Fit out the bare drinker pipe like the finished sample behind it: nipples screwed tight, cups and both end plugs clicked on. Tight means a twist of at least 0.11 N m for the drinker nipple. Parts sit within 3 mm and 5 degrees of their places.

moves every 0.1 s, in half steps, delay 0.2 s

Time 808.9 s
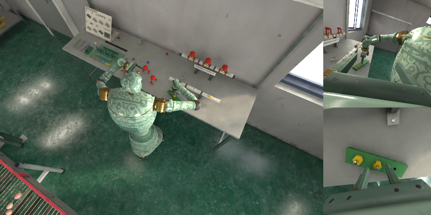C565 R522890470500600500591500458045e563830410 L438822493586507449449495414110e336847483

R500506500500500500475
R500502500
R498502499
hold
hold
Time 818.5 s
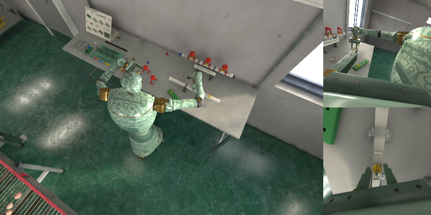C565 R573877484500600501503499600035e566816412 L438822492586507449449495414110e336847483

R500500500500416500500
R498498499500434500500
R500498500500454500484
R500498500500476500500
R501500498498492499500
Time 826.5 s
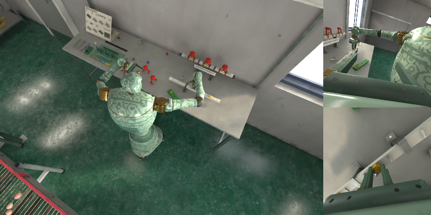C565 R573878484500600500464500593022e566815412 L438822493586507449449495414110e336847483

R498498499500614500500
R498498499501614498500
R498498499501612498500
R498498499501612498500
R498498499501612498500
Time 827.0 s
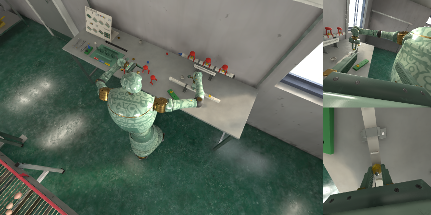C565 R573878484499600500561500579022e566817412 L438822492586507449449495414110e336847483

R498498499501612498500
R498498499501612498500
R498498499501612498500
R500498500501612498500
R500498500501614498500
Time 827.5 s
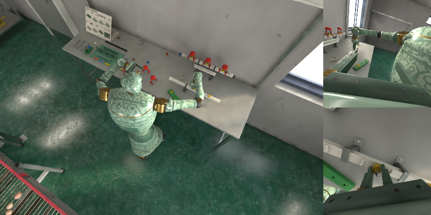C565 R573878484499600501599501489022e566819411 L438822492586507449449495414110e336847483

R500498500501614498500
R500498500501612498500
R500498500501612498500
R500498500501612498500
R500498500501612498500
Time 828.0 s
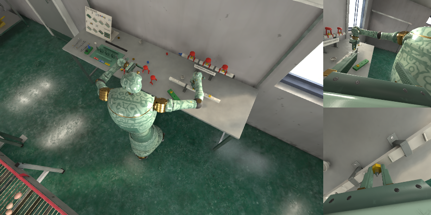C565 R573878484500600501533501406022e565822411 L438822493586507449449495414110e336847483

R500498500501612498500
R500498500501614498500
R500498500501612498500
R500498500501602498500
R500498500501590498500
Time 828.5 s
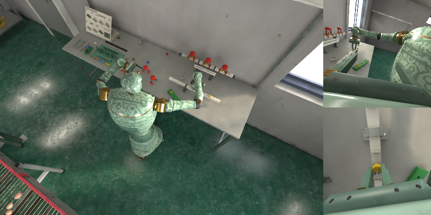C565 R573878484500600500444500417022e564825412 L438822493586507449449495414110e336847483

R500498500501572498500
R498498499501552498500
R498498499501526498500
hold
R498498499500502500500
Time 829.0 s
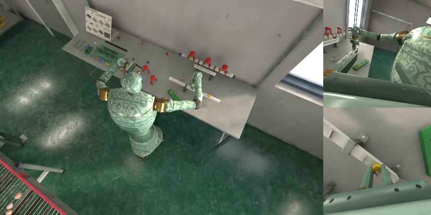C565 R573878484500600500405500469022e564827412 L438822493586507449449495414110e336847483

hold
hold
R498498499500498500513
hold
hold
